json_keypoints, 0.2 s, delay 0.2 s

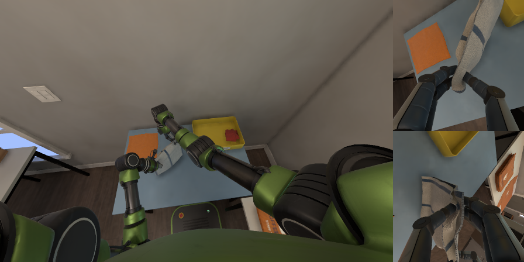R 543 76 1020, -45 -42 -78, -42 -67 61, 3, tips 0 -11 145, 12 10 148, -12 9 148. L 421 198 1022, 48 0 -87, -46 -85 -26, 3, tips 0 13 146, 12 -7 148, -12 -6 148. Base. Head -8 56. Camera 104 -8 1779, 55 -8 -83, -14 -99 0
{"right": {"points": [597.5, 126.7, 1114.4, 548.0, 83.6, 1013.3, 538.0, 67.9, 1027.6], "thumb": [0.0, -11.2, 145.2], "index": [11.5, 10.0, 148.1], "middle": [-11.5, 8.7, 147.8]}, "left": {"points": [362.3, 197.0, 1126.5, 415.3, 187.8, 1018.6, 425.8, 207.3, 1024.5], "thumb": [0.0, 13.4, 145.8], "index": [11.5, -7.1, 147.5], "middle": [-11.5, -6.1, 148.1]}, "base": [0.0, 0.0, 0.000], "head": [-0.138, 0.978]}

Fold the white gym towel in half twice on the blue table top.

{"right": {"points": [549.5, 81.9, 1048.7, 498.2, 36.8, 949.6, 489.8, 23.5, 961.9], "thumb": [0.0, 3.0, 139.2], "index": [11.5, -4.2, 141.9], "middle": [-11.5, -4.6, 141.8]}, "left": {"points": [334.6, 151.6, 1070.3, 367.2, 143.2, 954.7, 377.2, 160.2, 958.0], "thumb": [0.0, -1.4, 139.7], "index": [11.5, 5.4, 141.8], "middle": [-11.5, 7.3, 141.9]}, "base": [0.1, -0.1, 0.000]}
